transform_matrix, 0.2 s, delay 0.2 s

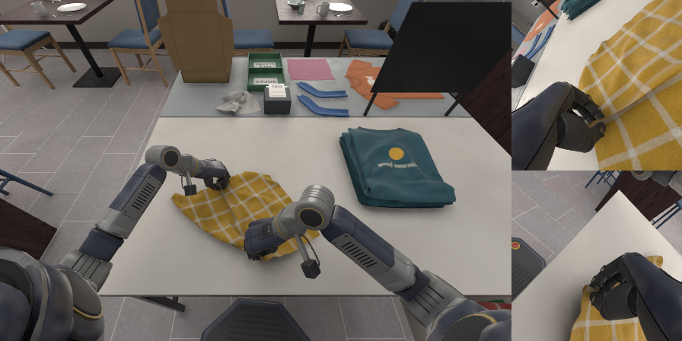R 282 4 848, 2 -8 -100, -18 98 -8, 0, tips 15 48 121, 22 59 126, 4 53 123, -12 53 122, -28 54 109. L 500 168 814, 1 -2 -100, -56 82 -2, 0, tips 17 -45 121, 21 -60 125, 4 -59 124, -12 -56 122, -28 -58 109. Base. Head 5 52. Camera 107 7 1429, 61 5 -79, 9 -100 0
right matrix: -0.984 -0.175 0.015 0.282 -0.176 0.981 -0.076 0.004 -0.001 -0.078 -0.997 0.848; gripper: 0.000; thumb: 0.015 0.048 0.121; index: 0.022 0.059 0.126; middle: 0.004 0.053 0.123; ring: -0.012 0.053 0.122; little: -0.028 0.054 0.109
left matrix: -0.825 -0.565 0.013 0.500 -0.565 0.825 -0.016 0.168 -0.001 -0.021 -1.000 0.814; gripper: 0.000; thumb: 0.017 -0.045 0.121; index: 0.021 -0.060 0.125; middle: 0.004 -0.059 0.124; ring: -0.012 -0.056 0.122; little: -0.028 -0.058 0.109
base: 0.000 0.000 0.000
head: 0.087 0.907

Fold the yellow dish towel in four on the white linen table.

right matrix: -0.984 -0.175 0.014 0.281 -0.176 0.982 -0.072 0.005 -0.001 -0.073 -0.997 0.853; thumb: 0.017 0.059 0.116; index: 0.020 0.047 0.121; middle: 0.004 0.052 0.123
left matrix: -0.825 -0.565 0.012 0.502 -0.565 0.825 -0.017 0.168 0.000 -0.020 -1.000 0.828; thumb: 0.017 -0.055 0.117; index: 0.021 -0.050 0.122; middle: 0.004 -0.054 0.123; ring: -0.012 -0.055 0.122; little: -0.028 -0.057 0.109
